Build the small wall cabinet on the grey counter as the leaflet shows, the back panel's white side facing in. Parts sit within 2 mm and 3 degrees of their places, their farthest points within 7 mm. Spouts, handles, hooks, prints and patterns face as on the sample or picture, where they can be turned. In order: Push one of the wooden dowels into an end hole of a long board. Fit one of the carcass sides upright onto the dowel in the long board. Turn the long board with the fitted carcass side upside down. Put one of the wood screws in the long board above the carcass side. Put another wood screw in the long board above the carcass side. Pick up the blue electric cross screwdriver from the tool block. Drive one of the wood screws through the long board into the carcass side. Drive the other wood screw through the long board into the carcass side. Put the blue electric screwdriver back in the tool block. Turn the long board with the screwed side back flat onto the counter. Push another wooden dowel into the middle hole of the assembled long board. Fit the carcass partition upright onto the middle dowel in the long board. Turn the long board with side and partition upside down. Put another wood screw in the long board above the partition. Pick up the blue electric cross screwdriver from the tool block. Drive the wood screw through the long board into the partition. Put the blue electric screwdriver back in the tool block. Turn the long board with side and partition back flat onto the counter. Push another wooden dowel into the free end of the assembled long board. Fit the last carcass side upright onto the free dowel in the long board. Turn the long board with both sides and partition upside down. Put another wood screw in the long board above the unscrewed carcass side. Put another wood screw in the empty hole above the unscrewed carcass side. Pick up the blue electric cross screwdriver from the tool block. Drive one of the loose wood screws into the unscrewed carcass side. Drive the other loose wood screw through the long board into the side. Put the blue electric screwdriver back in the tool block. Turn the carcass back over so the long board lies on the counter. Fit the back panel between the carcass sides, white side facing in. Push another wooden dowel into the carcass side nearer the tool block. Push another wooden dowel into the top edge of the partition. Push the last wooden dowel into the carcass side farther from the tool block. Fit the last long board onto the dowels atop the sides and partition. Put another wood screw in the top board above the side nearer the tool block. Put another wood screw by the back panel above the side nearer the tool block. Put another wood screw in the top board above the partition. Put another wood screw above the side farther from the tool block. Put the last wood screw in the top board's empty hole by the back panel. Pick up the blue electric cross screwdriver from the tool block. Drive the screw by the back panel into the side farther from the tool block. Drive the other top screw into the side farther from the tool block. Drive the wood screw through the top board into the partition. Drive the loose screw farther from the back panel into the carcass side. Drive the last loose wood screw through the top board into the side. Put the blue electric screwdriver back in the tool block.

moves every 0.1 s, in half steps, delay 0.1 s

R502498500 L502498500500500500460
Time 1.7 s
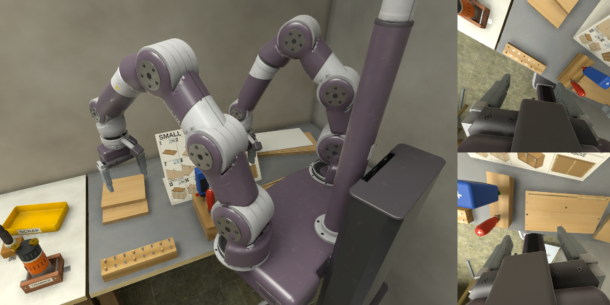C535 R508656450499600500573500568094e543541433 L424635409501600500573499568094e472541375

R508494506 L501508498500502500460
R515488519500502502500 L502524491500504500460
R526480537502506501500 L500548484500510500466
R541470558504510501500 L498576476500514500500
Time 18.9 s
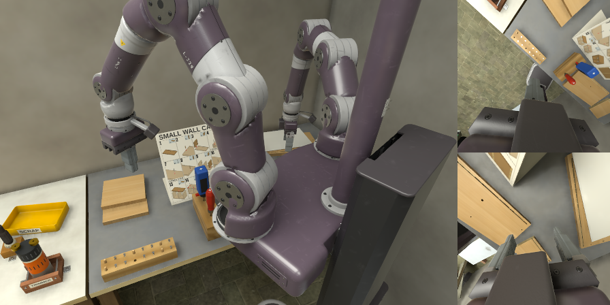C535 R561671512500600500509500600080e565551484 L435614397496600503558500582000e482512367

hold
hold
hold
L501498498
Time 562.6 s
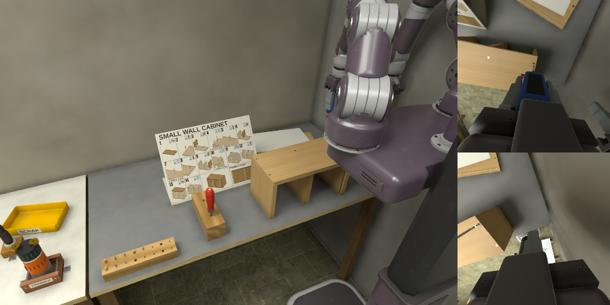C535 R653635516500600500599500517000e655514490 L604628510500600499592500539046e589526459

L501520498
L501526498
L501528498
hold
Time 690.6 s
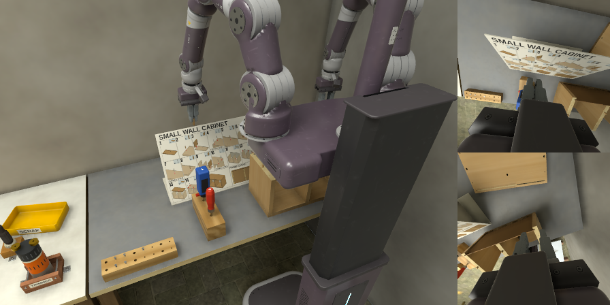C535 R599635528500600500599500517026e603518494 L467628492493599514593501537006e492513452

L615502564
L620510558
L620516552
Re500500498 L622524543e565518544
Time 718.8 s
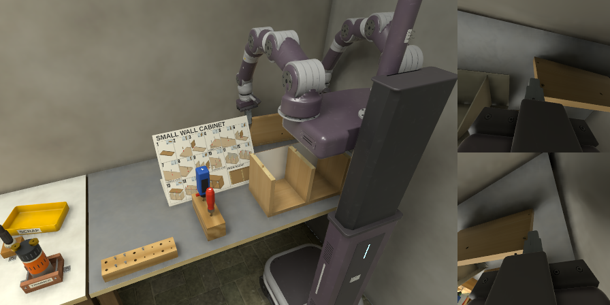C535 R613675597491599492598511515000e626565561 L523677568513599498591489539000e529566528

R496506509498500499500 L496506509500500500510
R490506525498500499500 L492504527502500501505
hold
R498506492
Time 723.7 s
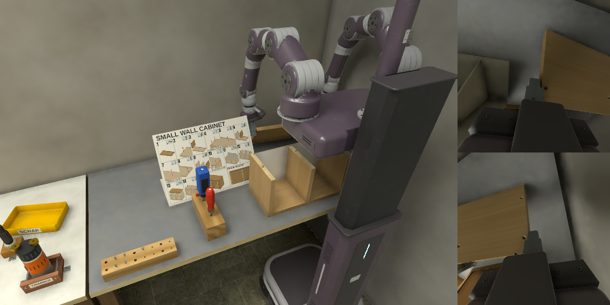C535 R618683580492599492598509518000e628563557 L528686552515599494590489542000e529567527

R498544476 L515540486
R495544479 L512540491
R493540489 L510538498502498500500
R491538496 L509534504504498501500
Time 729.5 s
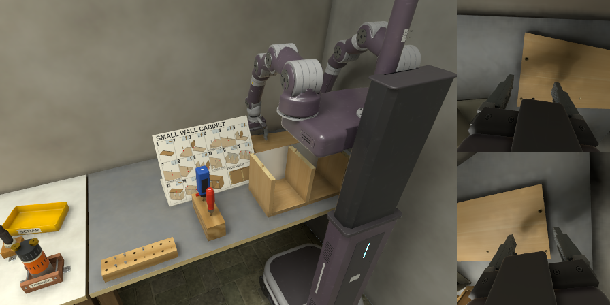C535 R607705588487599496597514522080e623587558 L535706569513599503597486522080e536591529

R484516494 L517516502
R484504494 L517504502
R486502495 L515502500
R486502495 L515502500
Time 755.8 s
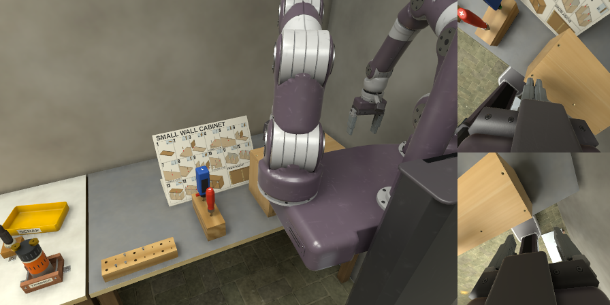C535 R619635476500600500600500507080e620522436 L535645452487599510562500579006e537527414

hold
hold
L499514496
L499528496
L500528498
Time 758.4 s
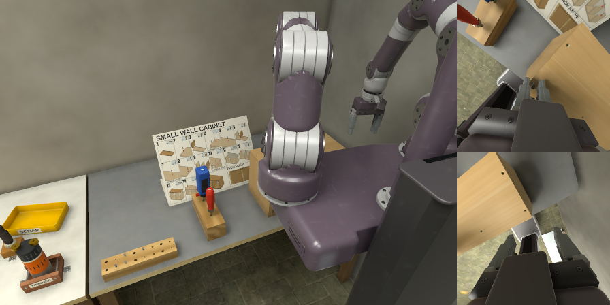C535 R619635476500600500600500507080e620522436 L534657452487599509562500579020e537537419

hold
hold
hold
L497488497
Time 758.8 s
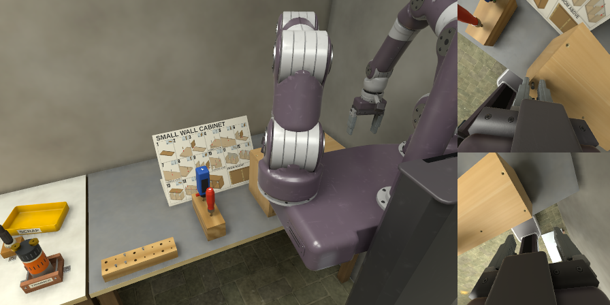C535 R619635476500600500600500507080e620522436 L534658452487599510562500579020e537537419

L491476498
L476460502500502498500
L456446507498504499500
L430440509498506499500
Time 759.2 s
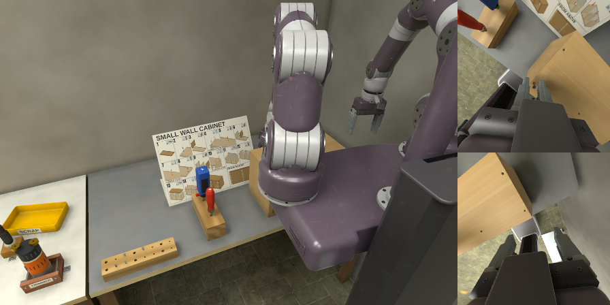C535 R619635476500600500600500507080e620522436 L530651453488599510563500578020e535532418

L411440508496510499500
L398452497496512499500
L392470482496512499500
L391494461496510501500
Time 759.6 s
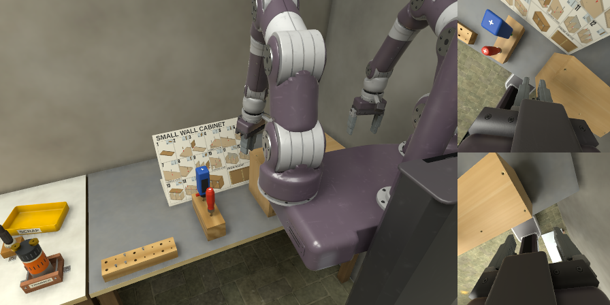C535 R619635476500600500600500507080e620522436 L511640454491599508568501573020e524523415

L391514445496510501500
L391524437496512499500
L391528435496512499500
L390532433498512500500
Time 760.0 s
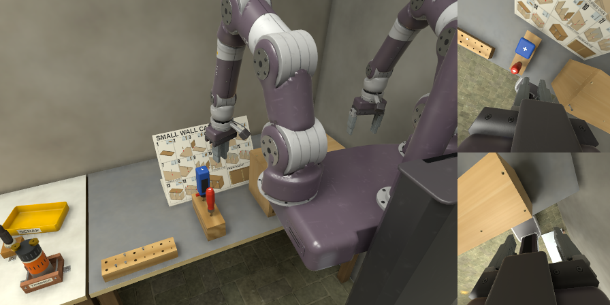C535 R619635476500600500600500507080e620522436 L487643443493600506574501567020e508523412

L392532432496512501500
L392532430496512499500
L396534431496510499500
L398542429496510501500
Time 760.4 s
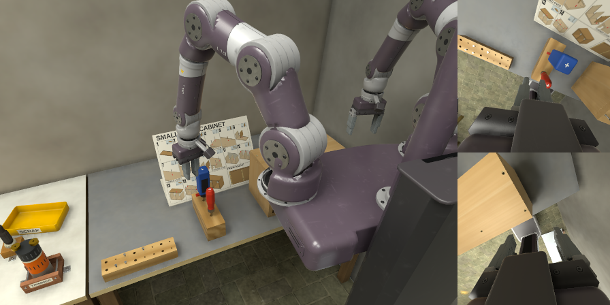C535 R619635476500600500600500507080e620522436 L464650429495600505580501560020e490528407

L406552429496512501500
L412562429496512501500
L416570428496512501500
L422574427496512499500
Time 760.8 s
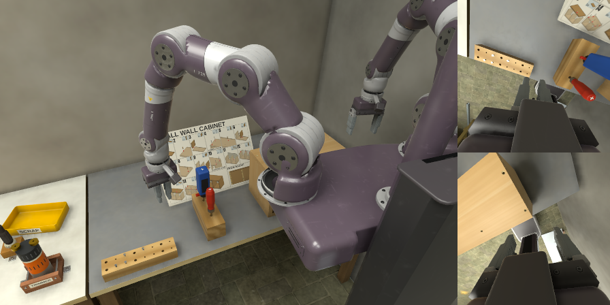C535 R619635476500600500600500507080e620522436 L443662415497600503585501553020e473540399

L424576426498512499500
L424574426498510500500
L424572428496510501500
L430568435496510501500
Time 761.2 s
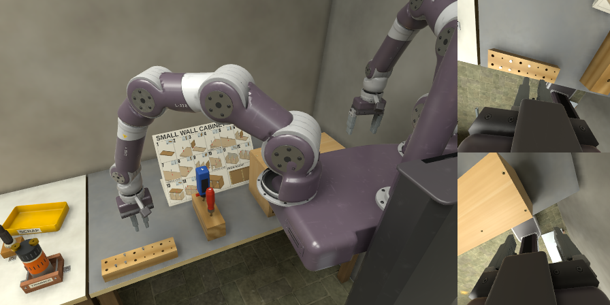C535 R619635476500600500600500507080e620522436 L426679400499600502589500545020e460558389

L441560445496510501500
L458544457498508500500
L475526473
L488510486
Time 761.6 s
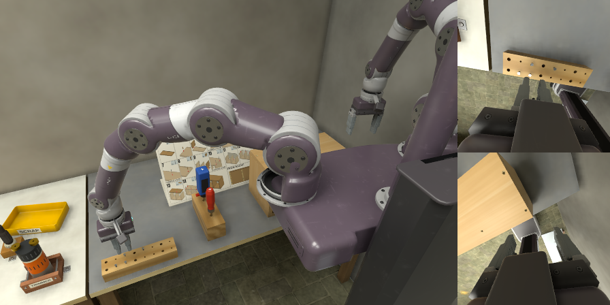C535 R619635476500600500600500507080e620522436 L414690390501600500592499539020e455575381

hold
hold
hold
hold
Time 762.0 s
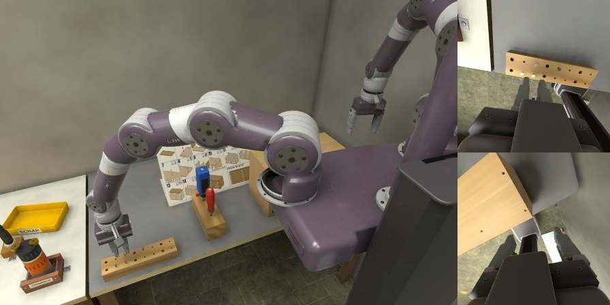C535 R619635476500600500600500507080e620522436 L413691389500600500592500539020e454578380

hold
L502498500
L504498499
hold
L504496499
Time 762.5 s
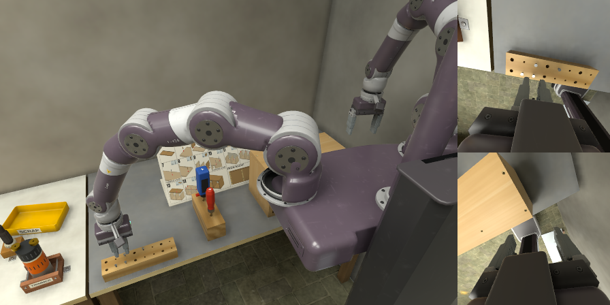C535 R619635476500600500600500507080e620522436 L413691389500600500592500539020e454578380

hold
hold
L502508500
L504520499
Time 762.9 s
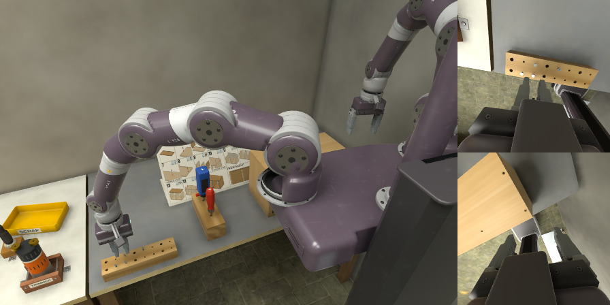C535 R619635476500600500600500507080e620522436 L413691389500600500592500539020e454577380

L502532500
L502538500500502500500
L502536500
L502530500
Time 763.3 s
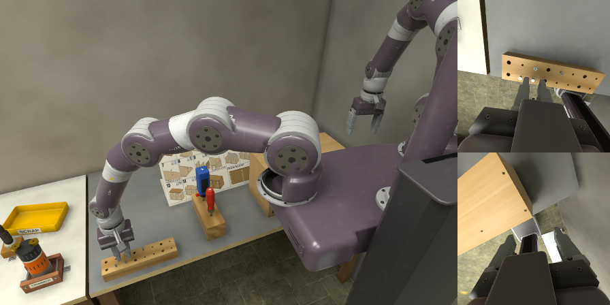C535 R619635476500600500600500507080e620522436 L413698389500600500592500539020e454585380

L502520500
L504512499
hold
L501500498
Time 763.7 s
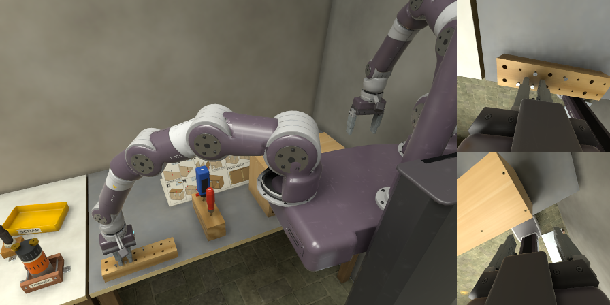C535 R619635476500600500600500507080e620522436 L414704389500600500592500539020e455591380

hold
hold
L502498500500500500480
hold
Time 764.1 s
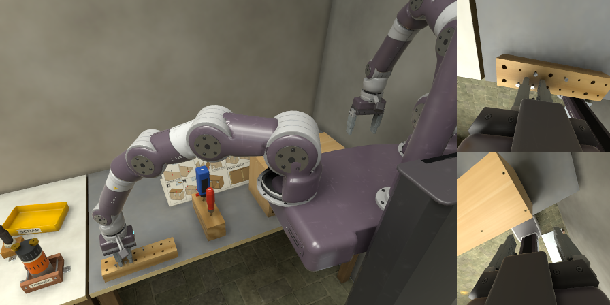C535 R619635476500600500600500507080e620522436 L413704389500600500592500539020e455591380

hold
hold
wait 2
L504492499
L504486499
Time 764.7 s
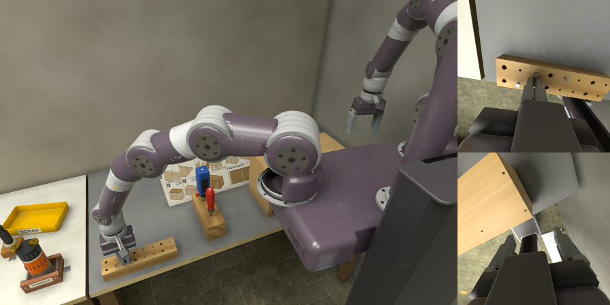C535 R619635476500600500600500507080e620522436 L413704389501600500592500539006e455591380

L502478500
L501470498
L501464498
L504460499
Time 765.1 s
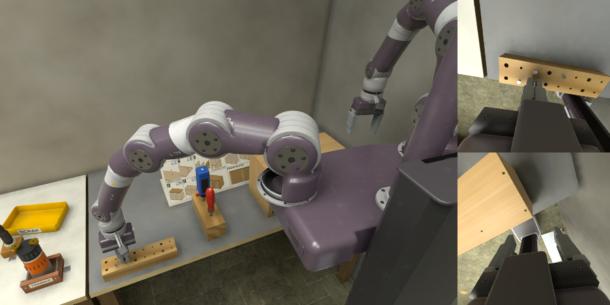C535 R619635476500600500600500507080e620522436 L413700389500600500592500539006e455586380

L507452502
L513444509
L527438524500500500500
L545434538
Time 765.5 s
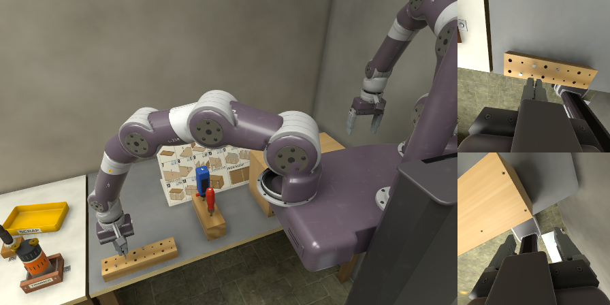C535 R619635476500600500600500507080e620522436 L414690390500600500592500539006e455576381

L563432554
L579434567
L588432573
L594432571
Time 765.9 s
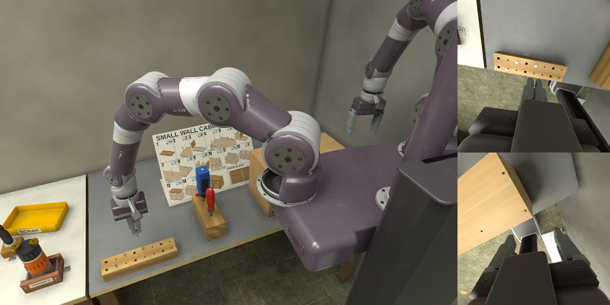C535 R619635476500600500600500507080e620522436 L427676401499600500592501539006e461558389

L595434567
L596434562
L598434562
L600438561
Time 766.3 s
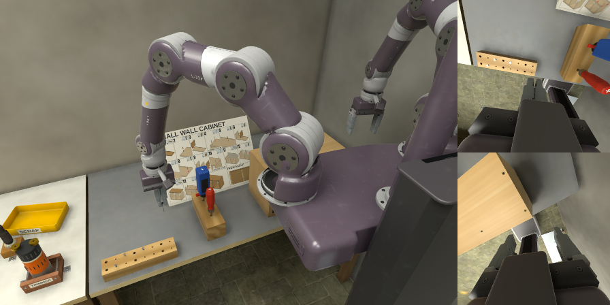C535 R619635476500600500600500507080e620522436 L447662416499600499592501539006e474541400

L601442565
L600446568501502498500
L601452572
L600462576
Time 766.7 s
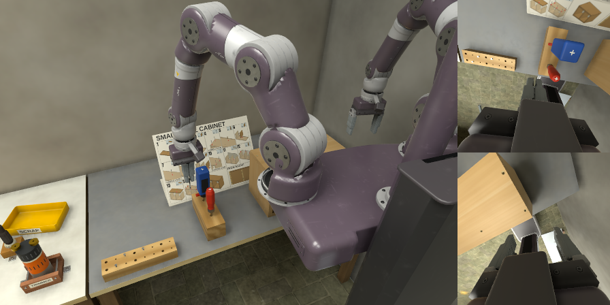C535 R619635476500600500600500507080e620522436 L468649430499600500592501538006e490529407

L597472583
L597480589
L595492590
L593500592
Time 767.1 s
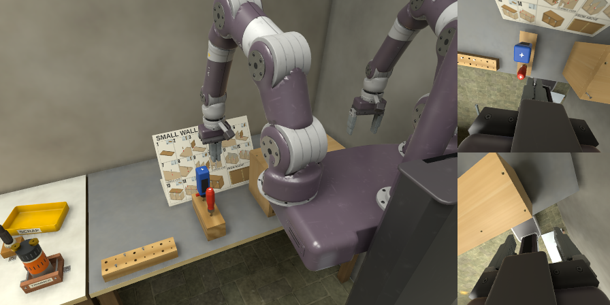C535 R619635476500600500600500507080e620522436 L489643447499600499592501538006e506525415

L597506591
L598510587
L594512577
L582512564
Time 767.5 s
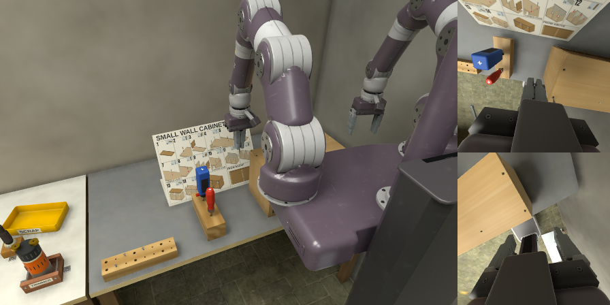C535 R619635476500600500600500507080e620522436 L510644466499600499593501538006e518530425

L561508546
L538504530
L519502512
hold
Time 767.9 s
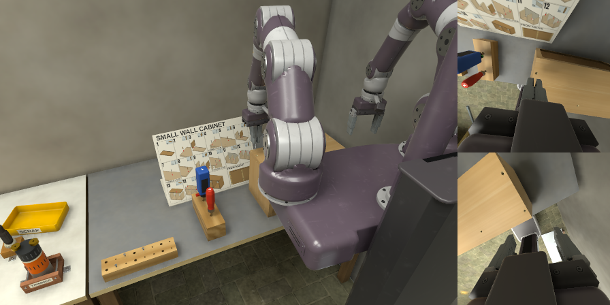C535 R619635476500600500600500507080e620522436 L524646477500600499593501538006e526535431

hold
hold
hold
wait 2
L498498499
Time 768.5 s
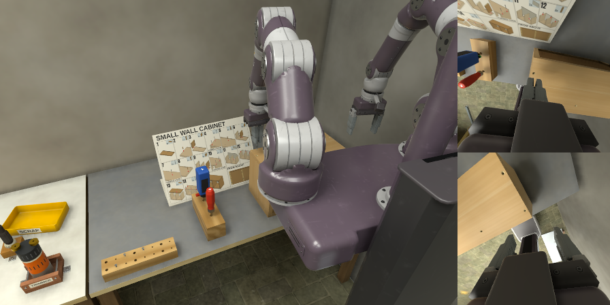C535 R619635476500600500600500507080e620522436 L525646477500600500593500538006e527536431

hold
L497500497
hold
hold
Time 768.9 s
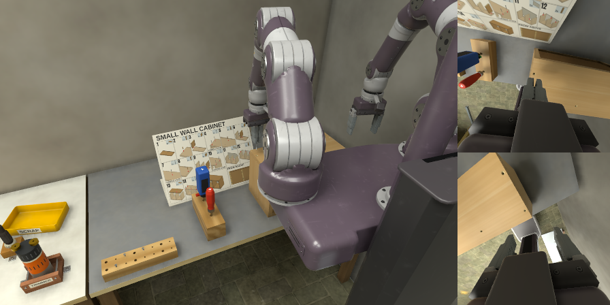C535 R619635476500600500600500507080e620522436 L524646477500600500593500538006e526536431

hold
L503510495
L507522494
L505526495
L501522498
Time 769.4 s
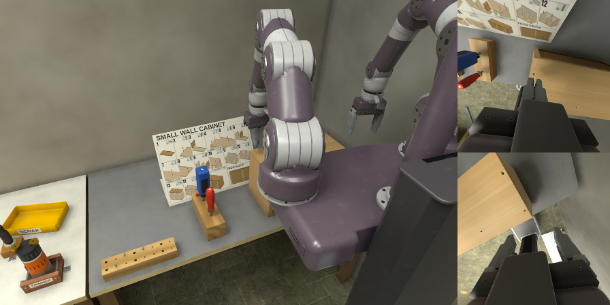C535 R619635476500600500600500507080e620522436 L525649477500600500593500538006e527537432

L498516499
L498510500
L498506500
L498506500
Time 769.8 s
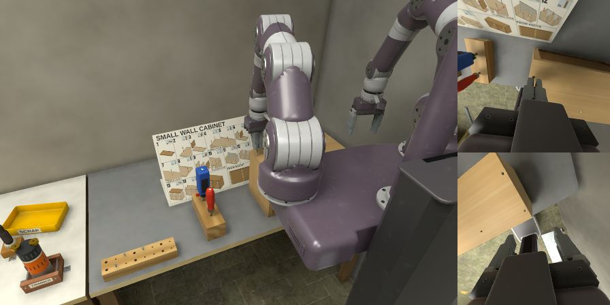C535 R619635476500600500600500507080e620522436 L525653477500600500593500538006e527540433

L498506499
L499506496
hold
hold
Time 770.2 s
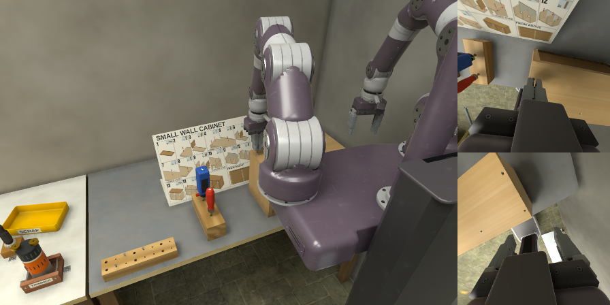C535 R619635476500600500600500507080e620522436 L525654477500600500593500538006e526542434

hold
L499504496
L499510496
L500512498
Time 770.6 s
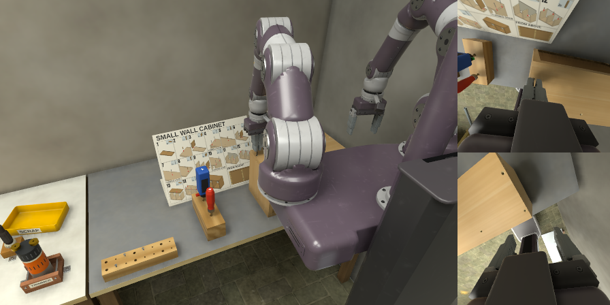C535 R619635476500600500600500507080e620522436 L525655477500600500593500538006e527542434

L500512498
hold
hold
hold
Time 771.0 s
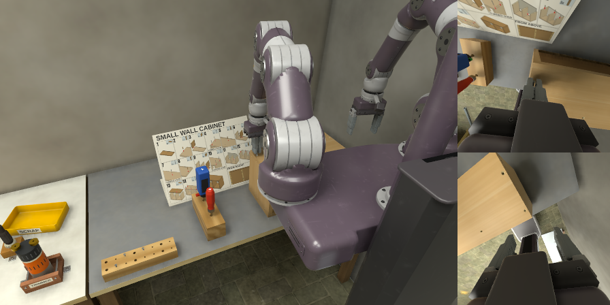C535 R619635476500600500600500507080e620522436 L525658477500600500593500538006e527544435

L500498498500502500514
hold
L500498498500500500500
hold
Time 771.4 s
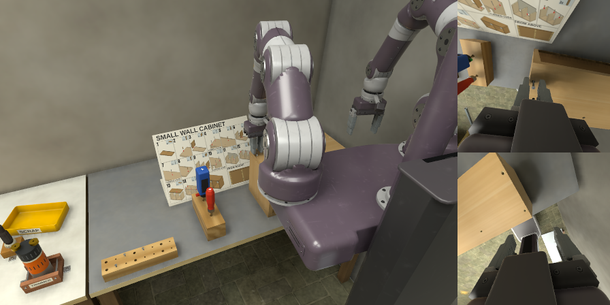C535 R619635476500600500600500507080e620522436 L525658477500600500593500537020e527544435

hold
hold
hold
L497490497
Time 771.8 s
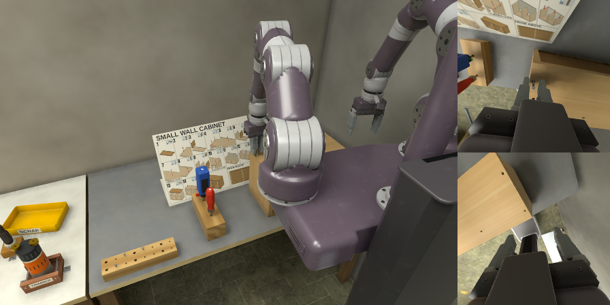C535 R619635476500600500600500507080e620522436 L525658477500600500593500537020e527544435

L492482492
L477474481
L457470468
L434470451
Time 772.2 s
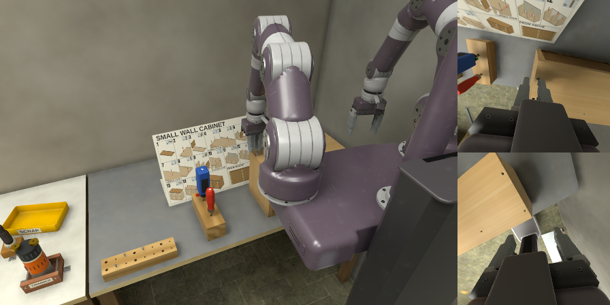C535 R619635476500600500600500507080e620522436 L521654475500600500593500537020e525541433

L414474435
L405482425
L401488420
L402492415
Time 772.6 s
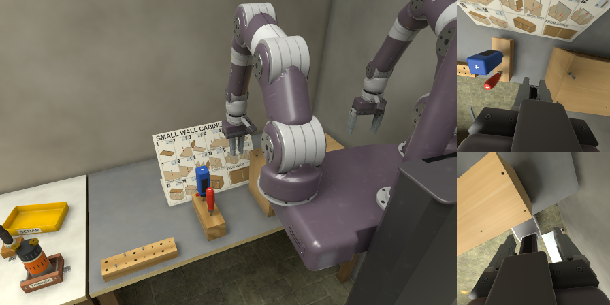C535 R619635476500600500600500507080e620522436 L503649461500600500593499537020e514533426

L403496411
L404504413
L404512413
L401522418
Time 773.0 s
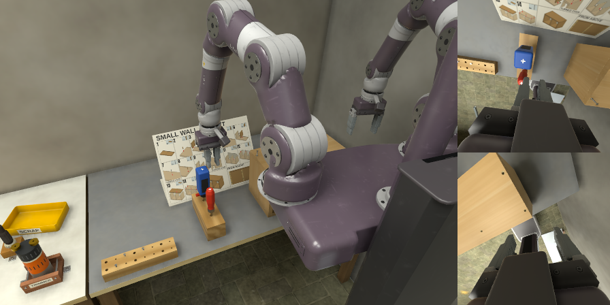C535 R619635476500600500600500507080e620522436 L481649443501600500593499537020e500530416

L400532422499498502500
L401538428
L402544430
L402550432
